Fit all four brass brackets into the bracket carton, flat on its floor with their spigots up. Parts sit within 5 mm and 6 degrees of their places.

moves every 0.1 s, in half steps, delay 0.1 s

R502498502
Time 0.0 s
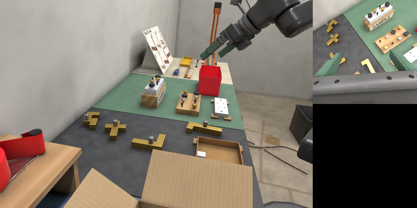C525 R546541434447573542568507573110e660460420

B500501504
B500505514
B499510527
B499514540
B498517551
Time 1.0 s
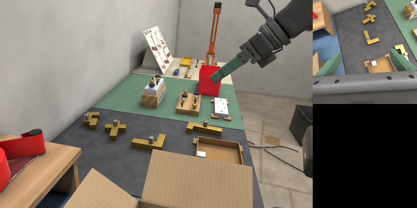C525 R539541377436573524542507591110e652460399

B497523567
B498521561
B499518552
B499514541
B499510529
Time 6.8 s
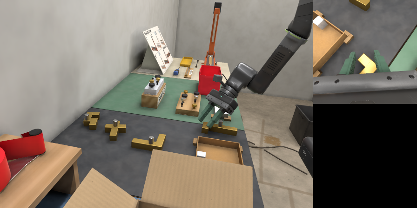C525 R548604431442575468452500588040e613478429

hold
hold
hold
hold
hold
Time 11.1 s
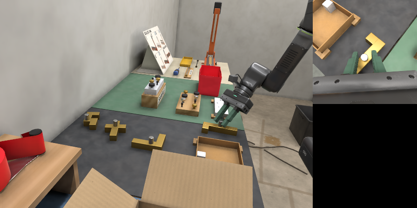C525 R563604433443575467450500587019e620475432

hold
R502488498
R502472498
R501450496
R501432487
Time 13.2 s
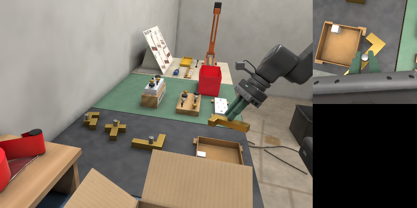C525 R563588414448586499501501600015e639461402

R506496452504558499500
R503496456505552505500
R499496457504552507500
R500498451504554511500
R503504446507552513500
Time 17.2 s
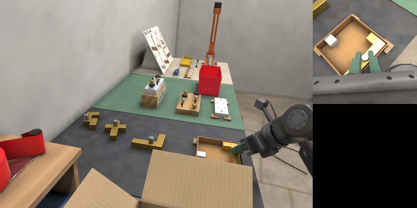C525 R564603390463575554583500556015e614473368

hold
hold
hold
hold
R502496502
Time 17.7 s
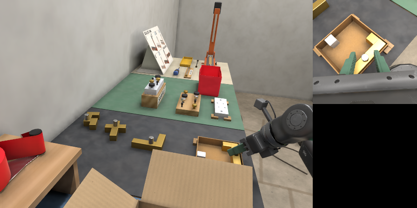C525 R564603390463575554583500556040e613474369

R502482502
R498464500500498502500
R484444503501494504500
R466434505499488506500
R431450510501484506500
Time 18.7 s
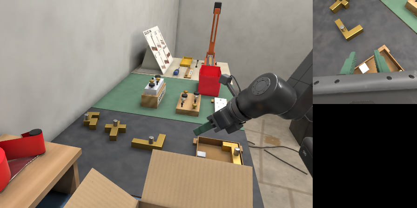C525 R533588395447572545567503574040e615471379

R397506513504472501500
R414510510502474502500
R440510506502478502500
R462508504502484500500
R484504501500490500500
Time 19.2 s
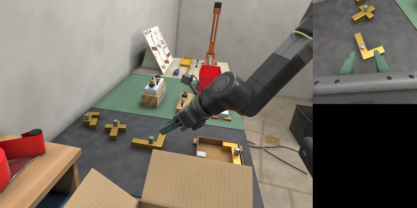C525 R509591398438571534548500588040e602478385

hold
hold
hold
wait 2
R491512504
R481526508
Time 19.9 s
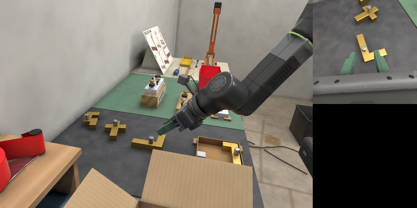C525 R508591398437571532545500589040e600479387

R472536512
R470538514
R474534514500500502500
R480526512
R488518509
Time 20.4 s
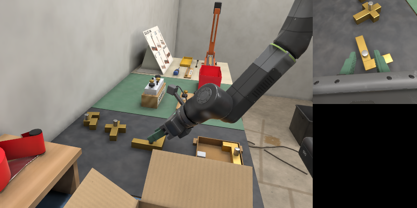C525 R500601401437570533546500589040e591487389

R493510506
R496504503
hold
hold
R502498500500500500460
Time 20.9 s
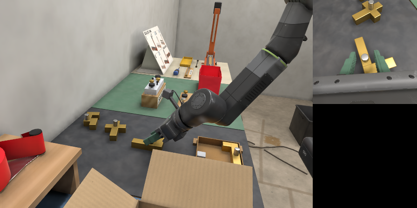C525 R498604402437570533546500589040e588490390

hold
hold
hold
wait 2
R502496502
R502480502
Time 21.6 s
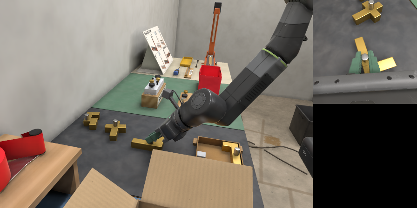C525 R498604402437570533546500589015e588490390

R504460499
R511442496
R519432494
R527444490
R530464488
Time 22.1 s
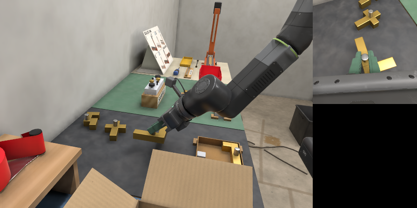C525 R500593401437570532545500589015e596483388

R519482494
hold
R502498500
hold
hold
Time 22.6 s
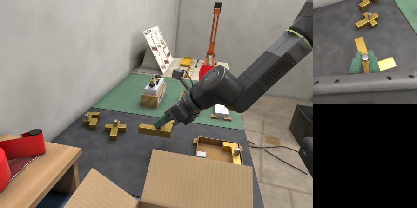C525 R503588400437570533546500589015e600479387

hold
R517498494500502500500
R538496486500504502500
R560492475500504502500
R579492467
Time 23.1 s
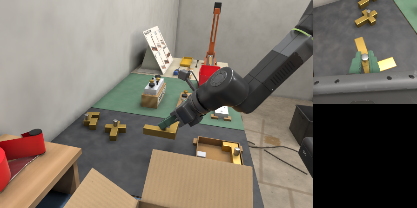C525 R509588397437570534547500588015e602478386

R598490459
R611492454
R615496452500498500500
R609504453500496500500
R588520461
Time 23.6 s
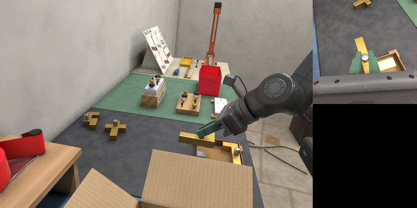C525 R537586385436569533547500588015e617469381

R562532475500498498500
R532536487
R511530496
R504518499
hold
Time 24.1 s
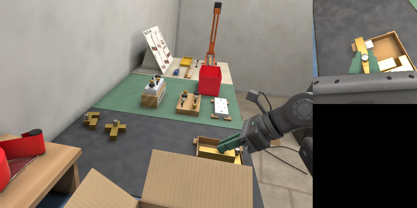C525 R548594380436570533546500589015e617470378

hold
hold
R500502502
R501508504
R500514502500498498500
R502516502
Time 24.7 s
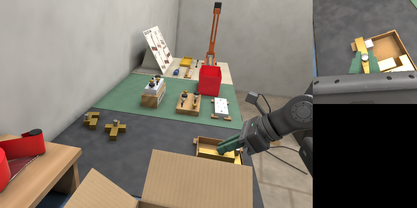C525 R548595380436570532545500589015e616470378

R502518502500500500500
R502518502
R500518500
R500516500
R502512502
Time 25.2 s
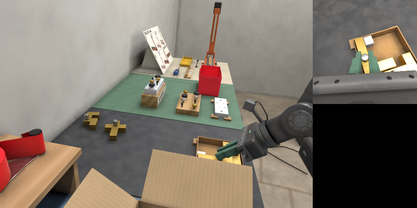C525 R548601380437571532545500589015e610474377

R502508502500502500500
hold
hold
hold
R502500500500500500526
hold
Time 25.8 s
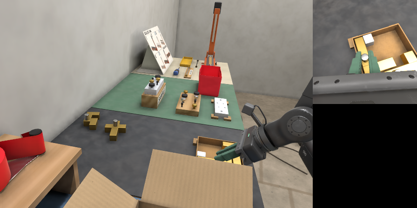C525 R548603380437570533546500589015e608475376

hold
hold
hold
hold
R502490502
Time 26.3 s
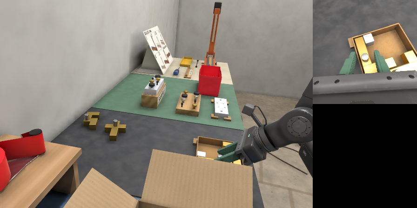C525 R548603380437570533546500589041e608475376

R502474502
R493452506500498502500
R481436514501498504500
R455440530501502504500
R424464547500504502500
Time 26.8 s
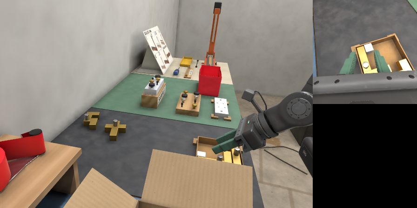C525 R545592382436569532545500589041e616470379

R402486559502506500500
R397496564504504497500
R397498562
R399498562502500498500
R399498562500498498500
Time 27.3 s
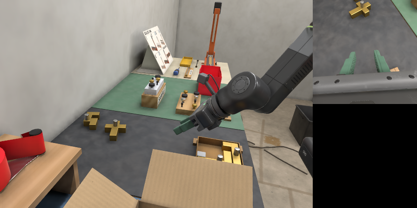C525 R517589398438570535548498588041e608474386

R396498560500496502500
R397498562
R397500562501498506500
R403504555500496508500
R416508548
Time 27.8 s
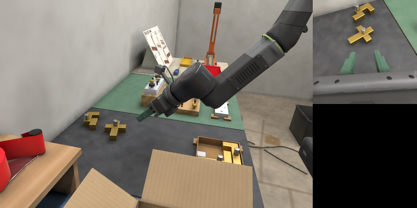C525 R488589415436569534546499589041e593485393

R436508538501498504500
R456508523501498504500
R476506513
R493502506
hold
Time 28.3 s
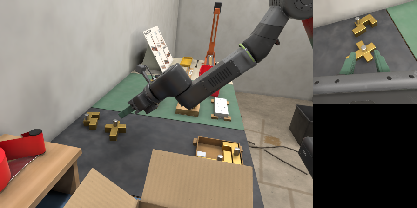C525 R475592423434567533544500590041e584494397

hold
hold
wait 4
R492510502
R480522504
R471534510500498500500
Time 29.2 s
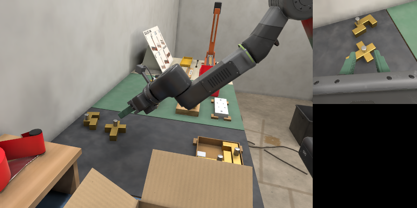C525 R474593423433567533544500590041e583495398

R468538513
R472534514
R480524510
R487516507
R493510506
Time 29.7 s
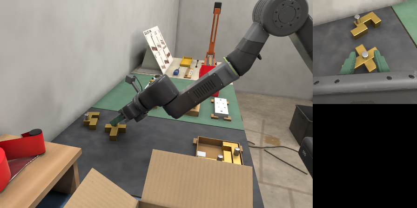C525 R466602426433567532543500590041e575505399

R496504503
hold
hold
R502498502500500500460
hold
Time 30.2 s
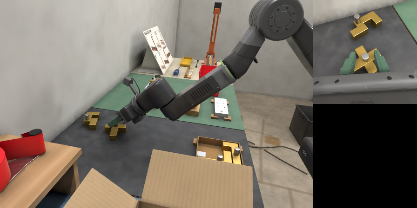C525 R465604427433567532543500590041e574507400

hold
hold
hold
hold
R502496500
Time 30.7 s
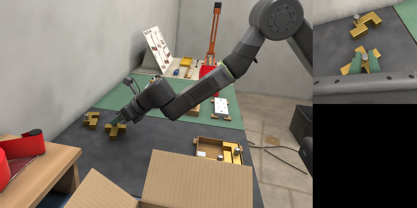C525 R465604427433567532543500590015e574507400

R502480500
R504460499
R511440496
R521430494
R529442492
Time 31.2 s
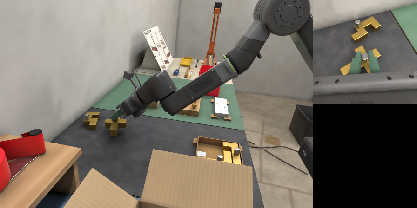C525 R466596427433567532543500590015e577503398

R531464492
R519484494
R508494498
hold
hold
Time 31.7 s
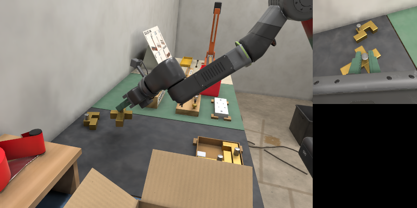C525 R471588425433567532543500590015e583495397

R520496496500504500500
R539496490500506498500
R559496481499506496500
R579498475499510494500
R600496471501512494500
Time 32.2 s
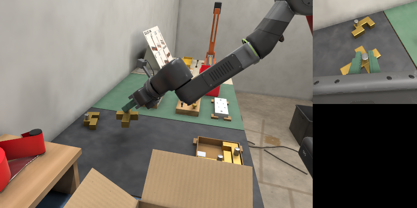C525 R478588423436568534546499589015e587491396

R613494466501512494500
R617494465501514496500
R617496465502514500500
R618496467500512502500
R615494466501512504500
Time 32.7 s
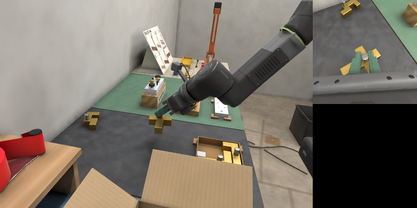C525 R508587413443570543557497582015e602478390

R615494466501510504500
R615496464501508506500
R613500464499506506500
R608508467499504504500
R586524474
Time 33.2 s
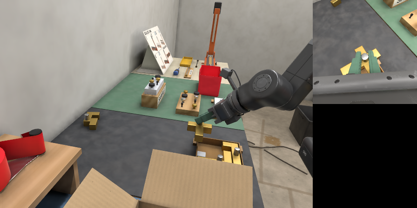C525 R539586403442567547563500577015e618468386

R559536481
R531538492500502498500
R510528498
R502516502
hold
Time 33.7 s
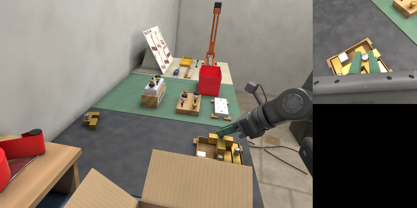C525 R553594399443567548565500576015e616470383

hold
hold
R500502500
R498506500
R498512500
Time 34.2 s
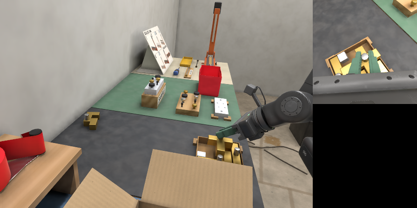C525 R553595399443567548565500576015e615470383

R500516500
R502518502
R502518502
R502518500
R502518500
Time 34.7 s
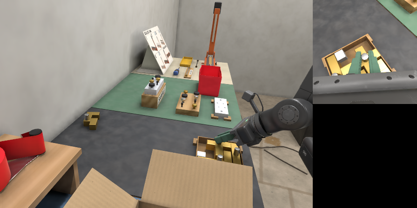C525 R553600399443567548565500576015e609474383

R502514500
R502506502
R502502502
hold
hold
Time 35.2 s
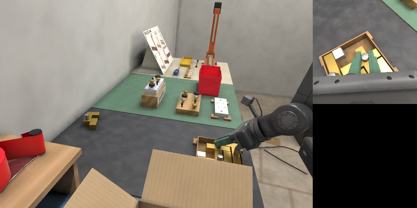C525 R553603399443567548565500576015e605476382

R502500500500500500525
hold
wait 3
R502498502
R502490502
R502474502
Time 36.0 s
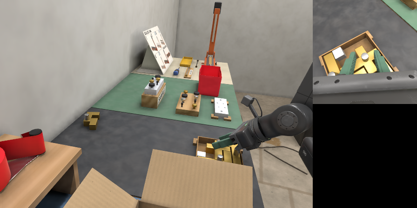C525 R553603399443567548565500576040e605476382

R493454504500500502500
R479436508501498504500
R450440516502498502500
R418462529501500496500
R393484537500498492500
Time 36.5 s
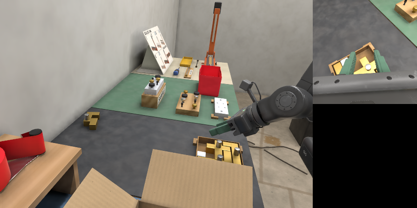C525 R547591401442566548564500577040e616469384

R387496538500494490500
R388502540498492488500
R389502537498490490500
R389500535498488492500
R387498536497486495500
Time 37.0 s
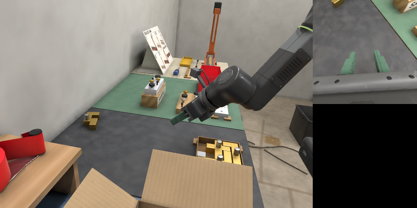C525 R516589411446572544559495580040e604476389

R385498536495484497500
R385500538496484501500
R385500536499486504500
R385498538499486506500
R385498536500484508500
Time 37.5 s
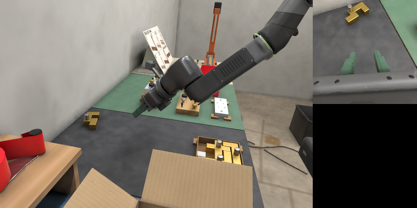C525 R484589422442574534548497588040e589489393

R383500537500486512500
R391504535502488512500
R408508531502488512500
R432508524502490508500
R454510516501494504500
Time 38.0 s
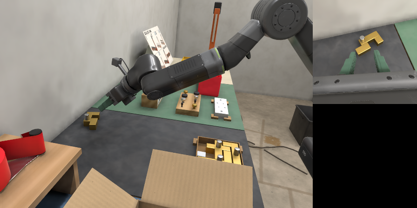C525 R454590431432569526536500593040e573508398

R475508507500496502500
R490504502500498502500
R500498500
hold
hold
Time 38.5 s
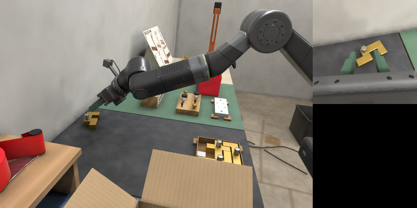C525 R447592433430567524532500595040e570515399

R492510502
R480522502
R471534506
R467536509
R471534510
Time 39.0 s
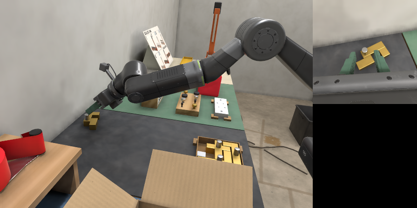C525 R442596434430567524532500595040e566522400

R479526508
R487516505
R493510504
hold
hold
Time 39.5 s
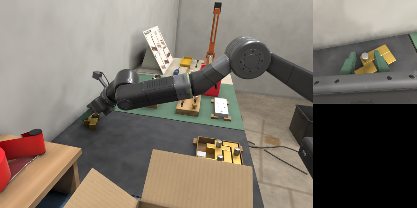C525 R437604436430567524532500595040e562533400

R502496500500500502460
hold
hold
hold
hold
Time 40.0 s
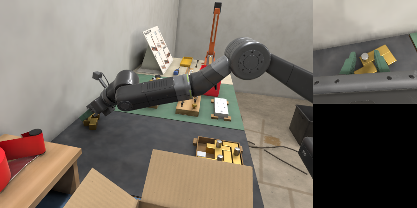C525 R436604436429567524532500595036e562533400

hold
R502496500
R502480500
R504460499
R512438498
R519432494
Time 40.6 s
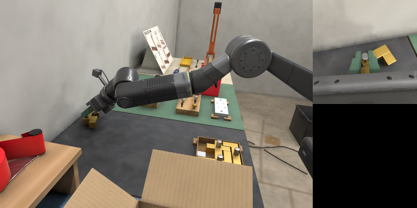C525 R436600436429567524532500595015e563531400

R529442490
R530464488
R521482492
hold
hold
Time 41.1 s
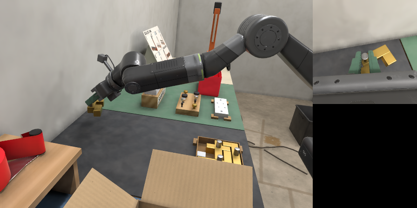C525 R442588433429567524532500595015e568518399

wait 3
R502496502
hold
R502496500
R502496500
hold
hold
R519496494502502498500
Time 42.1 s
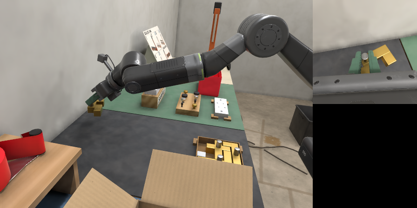C525 R442588434429567524532500595015e568518399

R538496486501506496500
R561494477501510494500
R582498471498510492500
R602496462500512490500
R616496457500514490500
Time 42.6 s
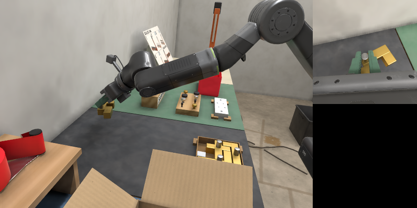C525 R454587429434570528538499592015e574506396

R619496455500514492500
R620496457501514494500
R620496457502514498500
R620496457502512500500
R619496455502512502500
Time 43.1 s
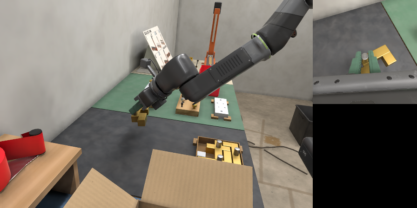C525 R487586417443573537550495587015e591487390

R617496455503512505500
R617494455502510508500
R615494456500508508500
R613500456500504508500
R608508457502502508500
